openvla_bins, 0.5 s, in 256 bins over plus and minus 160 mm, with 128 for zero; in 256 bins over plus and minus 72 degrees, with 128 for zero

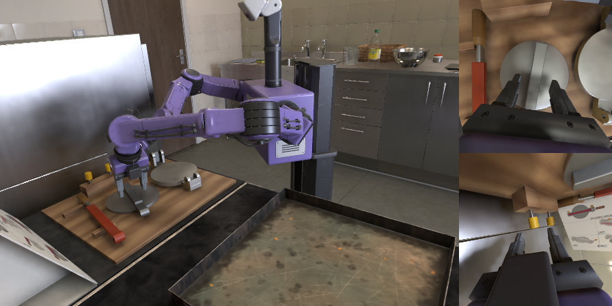R -381 15 1019, -83 56 -3, 28 36 -89, 47. L -287 102 919, -13 76 64, 84 -26 48, 57. Base. Camera 489, -6 -92 -39

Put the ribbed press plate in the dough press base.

121 142 132 127 128 128 127 129 136 131 128 128 128 155 128 128 128
